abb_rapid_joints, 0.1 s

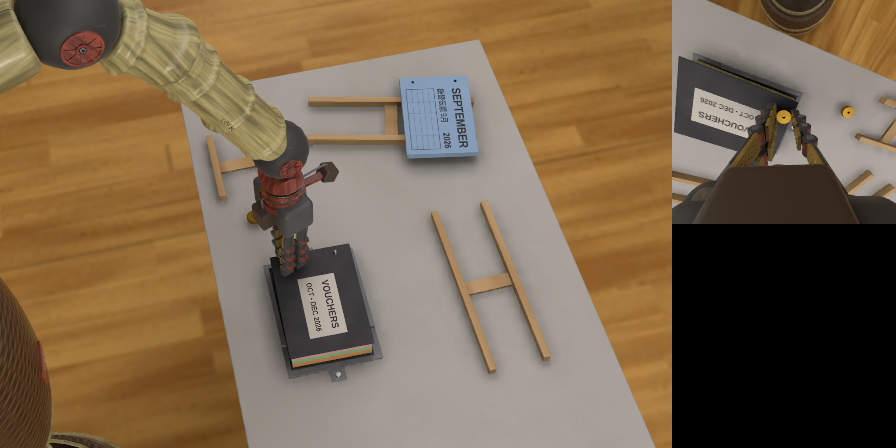R joints -12 35 35 83 0 27 170, 599 117 71, -1 0 -100, -37 93 0, 23. Torso joints 392. Base. Camera 481 -736 1455, 13 54 -83, 97 -24 -1
MoveAbsJ [-11.5,35.4,34.8,82.9,0.0,27.3,169.8], vmax, fine, tool0;
g_MoveTo 23.3;
Set_torso [391.6];
Set_base [0.0,0.0,0.0];

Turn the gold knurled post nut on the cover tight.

MoveAbsJ [-11.6,35.4,34.8,82.9,0.0,27.3,170.2], vmax, fine, tool0;
g_MoveTo 41.9;
Set_base [-0.1,-0.1,0.0];
